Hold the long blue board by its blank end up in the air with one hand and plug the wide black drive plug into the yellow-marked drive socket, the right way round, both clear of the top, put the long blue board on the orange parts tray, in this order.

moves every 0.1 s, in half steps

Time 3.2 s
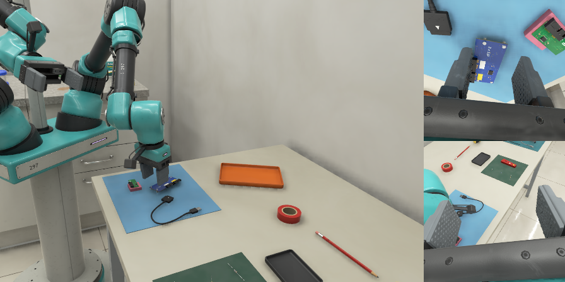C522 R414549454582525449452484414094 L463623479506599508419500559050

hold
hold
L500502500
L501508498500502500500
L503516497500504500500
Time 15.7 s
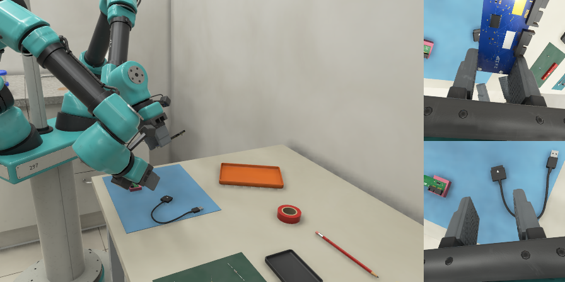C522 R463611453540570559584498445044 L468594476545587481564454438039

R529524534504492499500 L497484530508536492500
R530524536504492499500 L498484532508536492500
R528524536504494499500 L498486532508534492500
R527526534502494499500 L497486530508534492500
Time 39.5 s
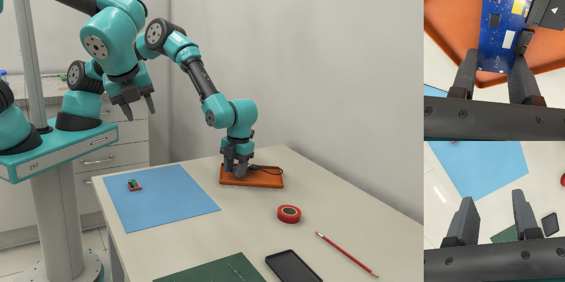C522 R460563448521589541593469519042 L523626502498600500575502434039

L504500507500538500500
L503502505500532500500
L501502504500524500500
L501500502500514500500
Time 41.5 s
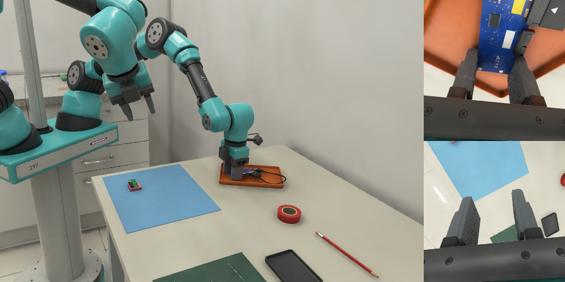C522 R460563448521589541593469519042 L521630503499600500544500410039

L500502500500500500510
hold
hold
hold
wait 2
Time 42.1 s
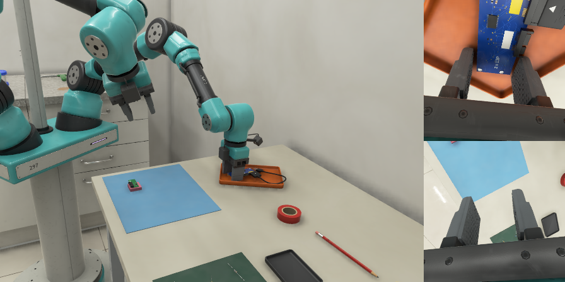C522 R460563448521589541593469519042 L521630503499600500544500410049

L500494500
L500486500
L497472503498500499500
L493454506497500495500
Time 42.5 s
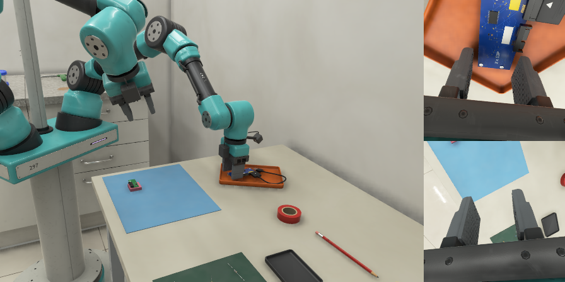C522 R460563448521589541593469519042 L521627503499600499544500410049

L486434510493500489500
L477424516488500485500
L474418521485500481500
L474426521485500481500
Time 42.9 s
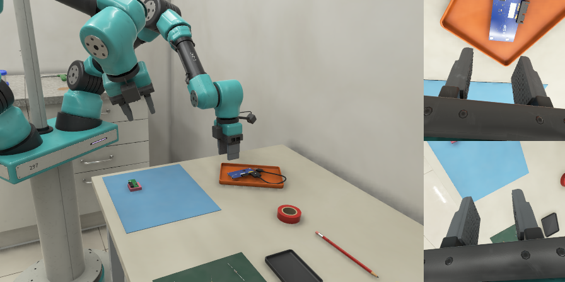C522 R460563448521589541593469519042 L517612506510599492544488411049

L477440516488500485500
L486464510494500491500
L493482506497500497500
hold
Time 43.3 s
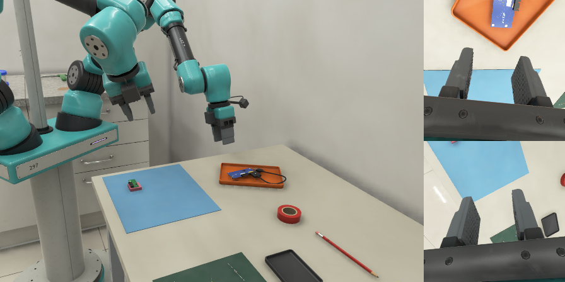C522 R460563448521589541593469519042 L513603509518597486543479412049

hold
hold
hold
hold
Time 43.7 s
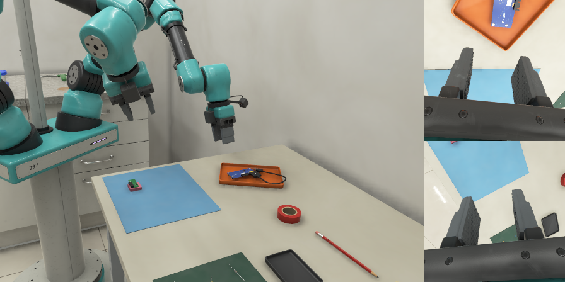C522 R460563448521589541593469519042 L513602509518597486543479412049

hold
hold
hold
hold
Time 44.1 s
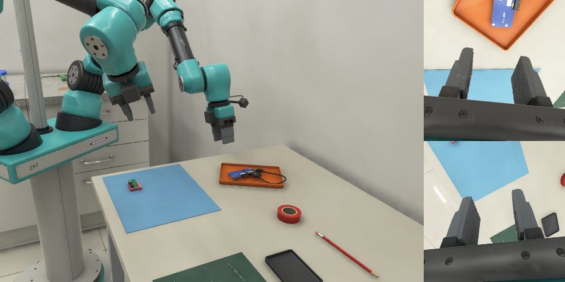C522 R460563448521589541593469519042 L513602509518597486543479412049

done
